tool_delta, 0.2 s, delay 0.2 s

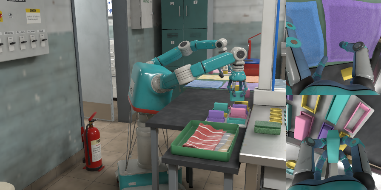R 483 400 1587, 0 100 0, 66 0 75, 33, tips 0 -23 121, 23 0 122, 0 23 122, -24 0 122. L 604 399 2285, 19 98 7, 92 -21 33, 43, tips 0 28 123, 97 0 108, 0 -29 123, -96 0 108. Base. Camera 509, -1 24 97, 100 3 0

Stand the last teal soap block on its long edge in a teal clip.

R463423499500499526485t500528483i459501467m500459467r540501470 L500500500500500500501t500500500i500500500m500500500r500500500 B500500500
